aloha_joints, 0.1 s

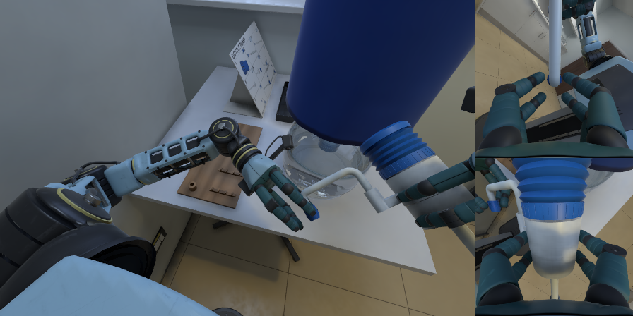R joints 108 45 -79 116 -72 91 -74, 405 -89 1055, 15 22 -97, 85 -53 1, 63, tips 18 -40 130, 19 39 131, -19 39 131, -19 -39 131. L joints 16 50 -25 121 -48 70 -108, 322 55 971, -30 -95 -9, -58 11 81, 25, tips 19 21 131, 19 -21 131, -19 -20 131, -19 20 131. Torso joints 614. Base. Head 35 48. Camera 118 46 1312, 55 38 -74, 57 -82 0
[0.272, 0.871, -0.433, 2.106, -0.832, 1.223, -1.878, 0.22, 0.019, 0.021, 0.131, 0.019, -0.021, 0.131, -0.019, -0.020, 0.131, -0.019, 0.020, 0.131, 1.893, 0.787, -1.371, 2.017, -1.254, 1.594, -1.294, 0.57, 0.018, -0.040, 0.130, 0.019, 0.039, 0.131, -0.019, 0.039, 0.131, -0.019, -0.039, 0.131, 0.614, 0.000, 0.000, 0.000, 0.611, 0.837]

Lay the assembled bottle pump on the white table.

[0.294, 0.649, -0.415, 1.921, -0.857, 1.451, -2.458, 0.23, 0.019, 0.021, 0.131, 0.019, -0.020, 0.131, -0.019, -0.020, 0.131, -0.019, 0.020, 0.131, 1.894, 0.787, -1.370, 2.016, -1.252, 1.595, -1.294, 0.43, 0.018, -0.005, 0.121, 0.023, -0.014, 0.108, -0.015, -0.013, 0.108, -0.015, 0.013, 0.108, 0.614, 0.000, 0.000, 0.000, 0.610, 0.837]
